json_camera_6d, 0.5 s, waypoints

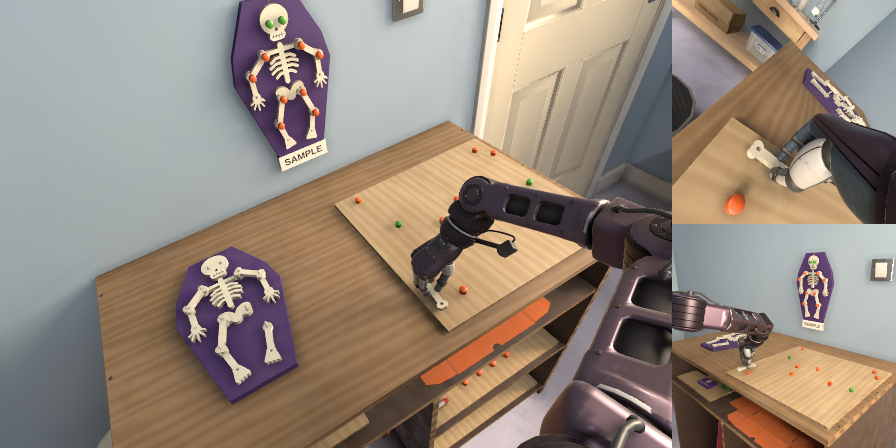R 181 124 732, 13 71 69, -92 34 -18, 2, tips 12 28 104, 13 49 106, 6 37 59, -8 34 53, -18 33 48. Base. Camera 640, -13 -71 -69
{"arm": {"position": [0.181, 0.124, 0.732], "rotation": [0.361, 0.610, -0.705, -0.923, 0.343, -0.175], "gripper": 0.002, "thumb": [0.012, 0.028, 0.104], "index": [0.013, 0.049, 0.106], "middle": [0.006, 0.037, 0.059], "ring": [-0.008, 0.034, 0.053], "little": [-0.018, 0.033, 0.048]}, "base": [0.000, 0.000, 0.000]}

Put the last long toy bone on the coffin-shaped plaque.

{"arm": {"position": [0.167, 0.097, 0.704], "rotation": [0.358, 0.616, -0.702, -0.924, 0.340, -0.173], "gripper": 0.000, "thumb": [0.012, 0.032, 0.103], "index": [0.013, 0.045, 0.105], "middle": [0.006, 0.037, 0.058], "ring": [-0.008, 0.035, 0.052], "little": [-0.017, 0.033, 0.048]}, "base": [0.000, 0.000, 0.000]}
